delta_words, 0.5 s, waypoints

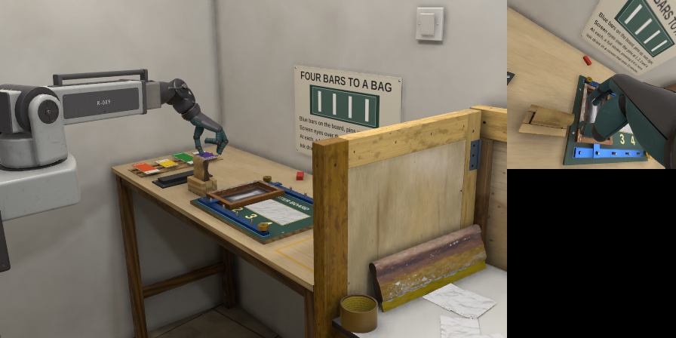R -162 490 1822, -4 100 -2, 97 4 26, 42, tips 15 19 122, 24 76 123, 6 76 123, -9 31 78, -18 32 70. Base. Camera 645, -1 29 96, 100 4 0

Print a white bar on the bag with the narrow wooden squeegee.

R left 40 up 2 away 33 tipaway 2 ccw 20 tipright 2 open 1t500501500m500500500r500500499l500500501 B500500500
